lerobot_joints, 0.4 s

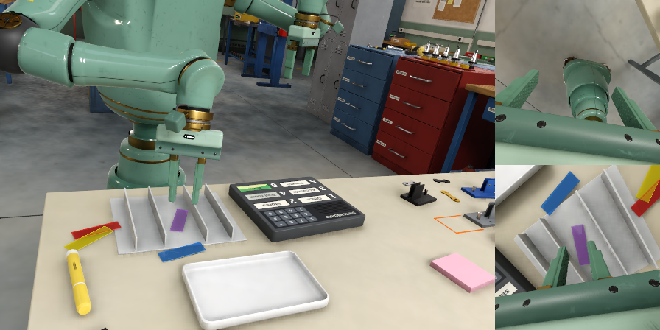R joints 37 57 -47 110 82 -113 136, 435 -363 55, 13 -22 -97, -84 -54 0, 29. L joints 71 41 -58 126 141 -147 137, 379 172 226, 0 0 -100, 0 -100 0, 110. Torso joints 346. Camera 815 -852 381, -44 82 -38, 85 52 14
{"right_j1.pos": 37.3, "right_j2.pos": 56.6, "right_j3.pos": -47.1, "right_j4.pos": 110.0, "right_j5.pos": 82.1, "right_j6.pos": -112.6, "right_j7.pos": 135.8, "right_grip.pos": 26, "left_j1.pos": 70.6, "left_j2.pos": 41.1, "left_j3.pos": -58.2, "left_j4.pos": 125.9, "left_j5.pos": 141.2, "left_j6.pos": -147.0, "left_j7.pos": 137.2, "left_grip.pos": 100, "t1.pos": 345.7}

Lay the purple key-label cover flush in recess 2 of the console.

{"right_j1.pos": 36.4, "right_j2.pos": 56.8, "right_j3.pos": -47.0, "right_j4.pos": 109.1, "right_j5.pos": 80.6, "right_j6.pos": -111.0, "right_j7.pos": 134.6, "right_grip.pos": 26, "left_j1.pos": 70.6, "left_j2.pos": 41.1, "left_j3.pos": -58.3, "left_j4.pos": 125.9, "left_j5.pos": 141.2, "left_j6.pos": -147.0, "left_j7.pos": 137.2, "left_grip.pos": 100, "t1.pos": 345.7}
